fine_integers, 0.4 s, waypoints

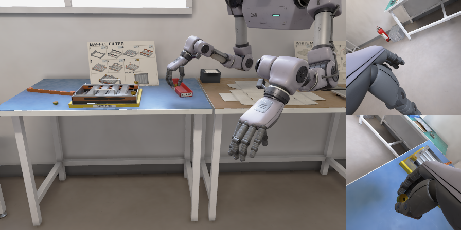R 354 -298 876, 0 0 -100, 97 -26 0, 17, tips 14 30 125, 22 60 125, 5 64 126, -12 57 121, -30 58 109. L 594 425 885, 0 0 -100, -100 0 0, 96, tips 15 12 123, 26 -105 124, 5 -106 125, -16 -106 122, -40 -102 103. Base. Camera 1141 883 1225, -51 -79 -34, -84 54 1
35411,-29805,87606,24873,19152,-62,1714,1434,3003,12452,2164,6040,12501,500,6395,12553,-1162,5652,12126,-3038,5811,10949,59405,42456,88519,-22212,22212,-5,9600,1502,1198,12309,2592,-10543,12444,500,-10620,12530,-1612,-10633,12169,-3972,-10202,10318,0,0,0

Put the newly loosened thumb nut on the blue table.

35180,-30100,81560,24848,19176,-56,277,1634,4304,12052,2161,5551,12323,500,5666,12262,-1125,5650,12127,-3042,5806,10950,59393,42477,88466,-22213,22213,-2,9600,1501,1198,12309,2592,-10543,12444,500,-10619,12530,-1612,-10633,12168,-3972,-10202,10318,-32,36,-4
